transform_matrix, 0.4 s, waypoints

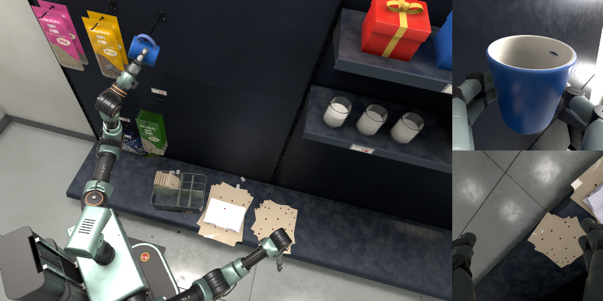R 656 -237 515, 0 0 -100, 0 100 0, 126, tips 0 -75 146, 12 74 147, -12 74 147. L 462 506 1197, 81 31 49, -16 -69 70, 69, tips 0 45 145, 12 -42 146, -12 -41 146. Camera 206 -414 1989, 32 44 -84, 86 -51 6
right matrix: -1.000 -0.001 -0.002 0.656 -0.001 1.000 -0.002 -0.237 0.002 -0.002 -1.000 0.515; gripper: 0.126; thumb: 0.000 -0.075 0.146; index: 0.012 0.074 0.147; middle: -0.012 0.074 0.147
left matrix: -0.562 -0.161 0.812 0.462 0.651 -0.692 0.313 0.506 0.511 0.704 0.493 1.197; gripper: 0.069; thumb: 0.000 0.045 0.145; index: 0.012 -0.042 0.146; middle: -0.012 -0.041 0.146

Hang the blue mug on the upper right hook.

right matrix: -1.000 -0.001 -0.001 0.655 -0.001 1.000 -0.001 -0.237 0.001 -0.001 -1.000 0.515
left matrix: -0.557 -0.164 0.814 0.481 0.652 -0.693 0.307 0.529 0.514 0.702 0.493 1.192; gripper: 0.055; thumb: 0.000 0.006 0.135; index: 0.012 -0.011 0.140; middle: -0.012 -0.010 0.139
